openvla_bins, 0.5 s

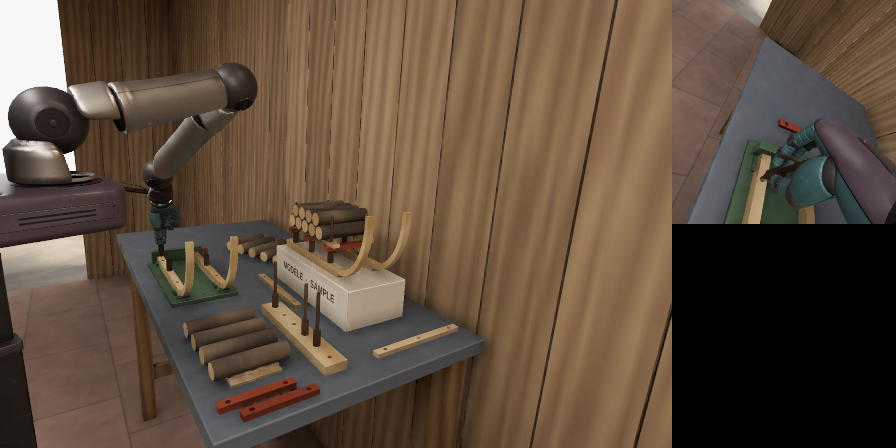R -522 49 1218, -2 98 21, -31 -21 93, 7, tips 16 35 124, 24 57 125, 7 58 125, -10 42 56, -22 41 51. Base. Camera 465, 4 -97 -24

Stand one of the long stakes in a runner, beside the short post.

130 129 127 128 128 128 0 128 128 128 128 128 128 128 128 128 128 128 128 128 128 128 128 128 128
